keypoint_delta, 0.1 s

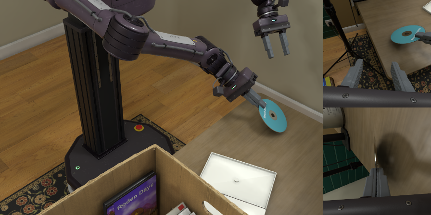R 312 763 933, 76 57 -32, -53 82 22, 0. L 392 682 1108, 24 71 -66, -94 0 -34, 50. Camera 828, 0 64 77, 100 0 0

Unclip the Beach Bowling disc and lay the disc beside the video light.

R499499500498503502503496500 L499500500500499501500499500
